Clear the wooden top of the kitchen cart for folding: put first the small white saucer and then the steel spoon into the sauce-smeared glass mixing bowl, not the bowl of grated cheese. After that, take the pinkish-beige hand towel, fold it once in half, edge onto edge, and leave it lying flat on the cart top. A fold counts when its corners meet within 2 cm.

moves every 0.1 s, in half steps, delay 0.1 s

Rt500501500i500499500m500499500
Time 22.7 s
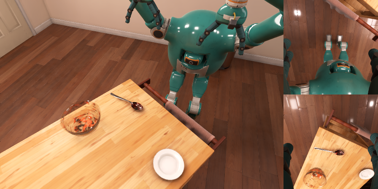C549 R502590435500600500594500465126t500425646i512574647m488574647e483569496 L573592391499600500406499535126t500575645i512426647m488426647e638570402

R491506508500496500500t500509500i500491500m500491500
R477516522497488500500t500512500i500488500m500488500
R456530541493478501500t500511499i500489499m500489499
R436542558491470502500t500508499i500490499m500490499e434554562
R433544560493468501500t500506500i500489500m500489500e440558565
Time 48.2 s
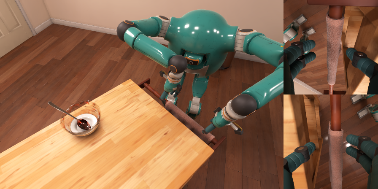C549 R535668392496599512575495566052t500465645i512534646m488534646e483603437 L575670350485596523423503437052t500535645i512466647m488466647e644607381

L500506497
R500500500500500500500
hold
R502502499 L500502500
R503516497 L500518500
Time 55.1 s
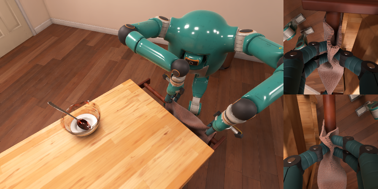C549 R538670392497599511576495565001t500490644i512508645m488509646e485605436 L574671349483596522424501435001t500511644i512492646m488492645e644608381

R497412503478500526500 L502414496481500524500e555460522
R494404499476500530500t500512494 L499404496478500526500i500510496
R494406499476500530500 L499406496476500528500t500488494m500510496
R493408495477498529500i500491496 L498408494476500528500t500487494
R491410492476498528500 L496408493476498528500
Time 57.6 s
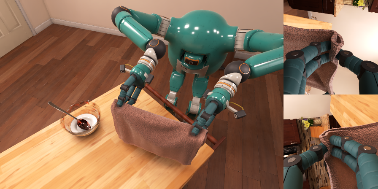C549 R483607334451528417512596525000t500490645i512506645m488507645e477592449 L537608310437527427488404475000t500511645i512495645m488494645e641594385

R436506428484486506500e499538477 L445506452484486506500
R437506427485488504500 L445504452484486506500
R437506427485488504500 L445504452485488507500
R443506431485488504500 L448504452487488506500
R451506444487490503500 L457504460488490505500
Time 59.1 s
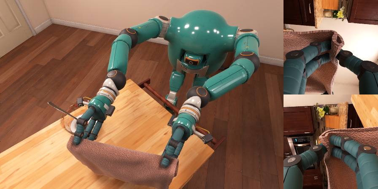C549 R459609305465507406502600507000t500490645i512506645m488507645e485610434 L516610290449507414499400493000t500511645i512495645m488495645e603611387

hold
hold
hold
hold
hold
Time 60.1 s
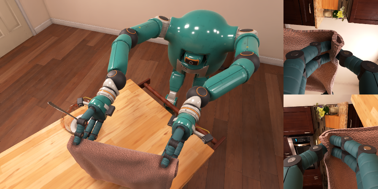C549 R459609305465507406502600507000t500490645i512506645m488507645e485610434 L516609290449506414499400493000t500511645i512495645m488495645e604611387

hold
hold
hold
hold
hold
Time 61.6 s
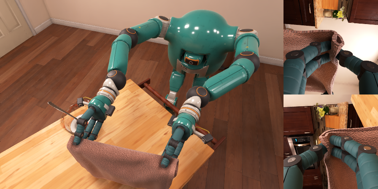C549 R459609305465507406502600507000t500490645i512506645m488507645e485610434 L516610290449507414499400493000t500511645i512495645m488495645e604611387

R513524547512500495500e457470546 L513526547512500495500
R516532560516500494500e455468553 L517534558516500494500e557470487
R516542567519500495500 L519540567519500495500
R518544568522500495500 L519544567522500495500
R519546567523500494500 L518546568522500495500
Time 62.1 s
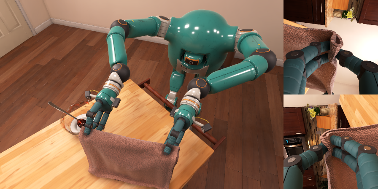C549 R462617318466519408505598518000t500490645i512506645m488507645e473604446 L519617303450519416495402481000t500511645i512495645m488494645e616606384

R520548569523500494500 L519550570523500494500
R519552570523500494500e476480543 L519552570525500492500e526488500
R516554570525500492500 L518552568525500492500m500509496e524486501
R518556568525500492500 L518554568523500494500e520492499
R518556566523500494500 L519558567523500494500e519498498
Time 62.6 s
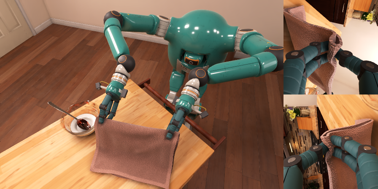C549 R467631337467540414510592539000t500490644i512506645m488507645e465600458 L524631322451539422490408461000t500511645i512494645m488494645e625603383

R518556563523500494500 L518558563523500494500e514498499
R517558561523500494500i500491496 L517558561523500494500
R516556557521500493500 L514554558521500493500
R514552551519500495500 L514552551519500495500
R511550545517500496500 L511548545516500494500
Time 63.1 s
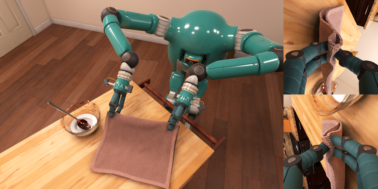C549 R471646354470558424515581556000t500490644i512507645m488507645e461599466 L528647339454556431486419443000t500511644i512494645m488494645e629603382

R512546542515500496500 L510544541513500497500
R509542539 L509540539509500498500
R508536532504500499500e493504514 L508536532e500506497
R506528523e495502509 L506528523502500499500
R506518516e495502509 L504520517
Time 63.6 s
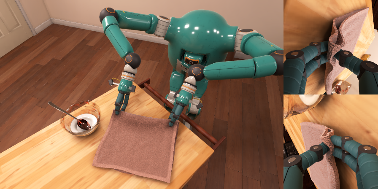C549 R474659365471566431517575565000t500491644i512507645m488507645e458601470 L531659350455564437484425436000t500511644i512494645m488494645e630606381

R504512507 L502510509
L501504504
hold
R500498500
hold
hold
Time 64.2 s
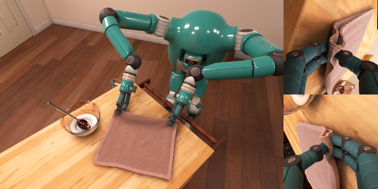C549 R475661367471567431517574565000t500491644i512507645m488507645e458602471 L532661353455564438483426435000t500511644i512494645m488494645e630607381

hold
Rt500512495i500492497m500492497 Lt500488494i500508496m500508496
Rt500503498i500500499m500500499 Lt500496498i500500499m500500499
Rt500492501i500509501m500509501 Lt500507501i500490501m500490501
Rt500488501i500513501m500512501 Lt500511501i500486501m500487501
Rt500488501i500513501m500512501 Lt500512501i500486501m500487501
Rt500494501i500507501m500507501 Lt500506501i500492501m500493501
Ri500502500m500502500
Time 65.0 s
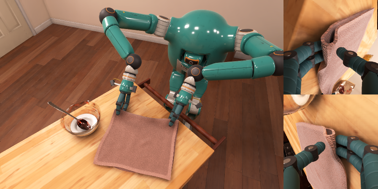C549 R475661367471567431517574565021t500480645i512518647m488518646e458602471 L532661352455564438483426435021t500520645i512483646m488482646e630607381

hold
R501500504t500493500i500507500m500508500 L501500504t500507500i500488501m500493500
R503496510t500490500i500511500m500511500 L503498510t500510500i500483500m500490500
R505488519i500509500 L505492519i500482500
R506480526 L509486526i500483500
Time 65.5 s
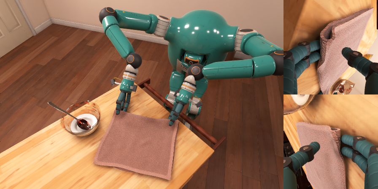C549 R475661369471567431517574565040t500471646i512528647m488528646e458602472 L532660354455564438483425435039t500529646i512475646m488472647e630606381

R508470532 L513474531i500486500
R511456532 L516456529
R511438530 L522436523i500502500e524458514
R514422527 L527420520i500507501
R514412527e506472529 L530410517i500508501
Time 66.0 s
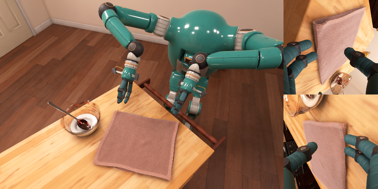C549 R478649377471566431517574565045t500468646i512531647m488531646e456599480 L536649361455564438483425435049t500532646i512462646m488469647e634600383

R514408527e506472529 L531408516
R512414524e506476523 L529416513i500503500
R510432518e504484515 L522432511
R506458511e501494507 L515458506
R503482503 L506480501
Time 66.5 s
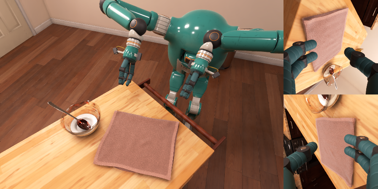C549 R481627383471567431517574565045t500468646i512531647m488531646e457593486 L544628365455564438483425435046t500532646i512469647m488469647e643589388

R500498500500500500500
hold
hold
hold
hold
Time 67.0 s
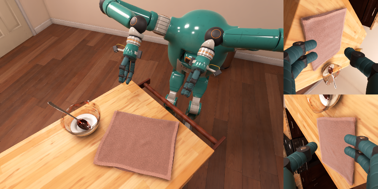C549 R481626383471567431517574565045t500468646i512531647m488531646e457593486 L544626365455564438483426435046t500532646i512469647m488469647e644588389

R500500500
hold
hold
hold
hold
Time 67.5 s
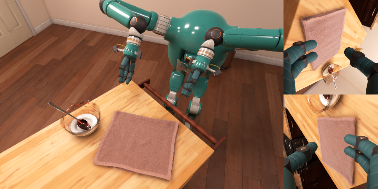C549 R481626383471567431517574565045t500468646i512531647m488531646e457593486 L544626365455564438483426435046t500532646i512469647m488469647e644588389

done
